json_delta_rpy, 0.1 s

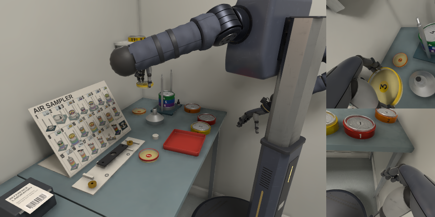R 150 -201 -13, -7 37 -93, 100 -3 -8, 96, tips 15 -12 123, 21 106 124, 4 106 125, -13 107 122, -28 104 102. L 504 248 255, -1 0 -100, -99 11 1, 82, tips 15 0 124, 24 -97 125, 6 -97 125, -10 -43 56, -22 -42 51. Camera -404 827 572, 73 -56 -40, -61 -79 -1

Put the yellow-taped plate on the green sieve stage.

{"left": {"position": {"x": 11.7, "y": -18.5, "z": 8.2}, "rotation": {"roll": 0.2, "pitch": -0.4, "yaw": 1.5}, "grip": 0.69}}
